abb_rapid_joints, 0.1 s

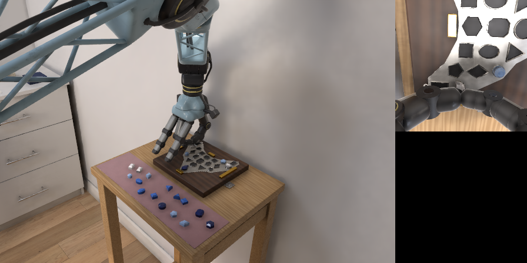R joints 12 66 40 75 -45 55 -135, 861 147 917, 0 0 -100, -99 14 -1, 0, tips 0 -12 157, 30 121 161, 0 9 160, -30 120 161. Torso joints 613. Camera 155 -405 1449, 70 53 -48, 61 -79 3
MoveAbsJ [11.7,65.6,39.9,74.9,-45.5,55.4,-134.7], vmax, fine, tool0;
g_MoveTo 0.0;
Set_thumb [0.0,-11.6,157.4];
Set_index [30.3,120.5,160.7];
Set_middle [0.0,8.6,159.7];
Set_ring [-30.3,120.4,160.8];
Set_torso [612.6];

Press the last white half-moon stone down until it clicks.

MoveAbsJ [11.4,66.5,39.5,74.3,-45.7,54.9,-134.7], vmax, fine, tool0;
Set_thumb [0.0,-11.0,157.2];
Set_index [30.3,120.9,160.6];
Set_middle [0.0,6.2,158.8];
Set_ring [-30.3,120.4,160.1];
